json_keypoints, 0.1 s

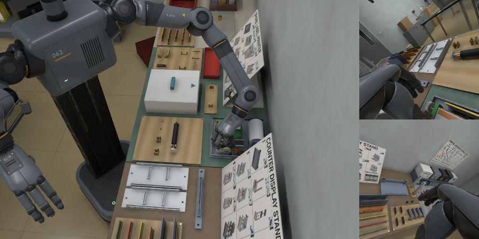R 537 -319 477, 0 0 -100, 100 0 0, 96, tips 17 -13 122, 29 106 123, 6 107 125, -18 107 121. L 539 298 86, 2 -17 -98, -11 98 -17, 39, tips 20 -17 124, 26 -72 124, 6 -72 124, -13 -40 67. Base. Camera 1017 -274 1125, -50 39 -77, 65 76 -5
{"right": {"points": [537.4, -318.7, 597.1, 479.5, -318.7, 477.1, 595.5, -318.7, 477.1], "thumb": [16.8, -12.7, 121.9], "index": [29.1, 106.0, 123.5], "middle": [5.6, 107.0, 124.6], "ring": [-18.0, 106.8, 121.1]}, "left": {"points": [536.9, 318.3, 204.0, 535.9, 326.6, 80.7, 542.4, 268.8, 90.9], "thumb": [19.6, -16.7, 124.3], "index": [25.8, -72.2, 124.1], "middle": [5.6, -72.4, 124.3], "ring": [-13.1, -40.1, 66.5]}, "base": [0.0, 0.0, 0.000]}

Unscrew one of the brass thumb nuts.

{"right": {"points": [538.3, -320.3, 596.1, 480.3, -320.4, 476.1, 596.3, -320.3, 476.1]}, "left": {"points": [551.9, 308.4, 204.8, 551.4, 313.9, 81.9, 557.4, 261.1, 91.4], "thumb": [18.3, -21.2, 123.8], "index": [26.2, -72.1, 124.1], "ring": [-13.1, -40.0, 66.6]}, "base": [0.0, 0.0, -0.001]}
